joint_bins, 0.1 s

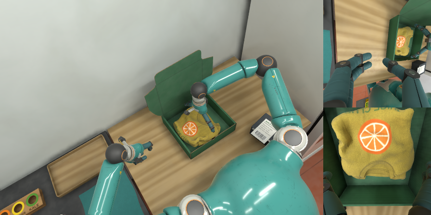R joints 128 58 -86 110 -75 83 -103, 463 -83 73, -1 0 -100, 100 1 -1, 126, tips 0 -102 126, 12 103 128, -12 102 129. L joints 125 111 -70 126 -53 77 -41, 401 248 212, 18 -41 -89, 0 -91 42, 24, tips 0 21 145, 12 -20 146, -12 -20 147. Torso joints 366. Base. Camera -66 297 1189, 52 -19 -83, -54 -83 -15

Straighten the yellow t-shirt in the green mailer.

125 127 127 129 124 125 129 255 128 128 128 128 128 128 128 128 128 128 128 128 128 128 128 128 49 128 128 128 128 128 128 128 128 128 128 128 128 128
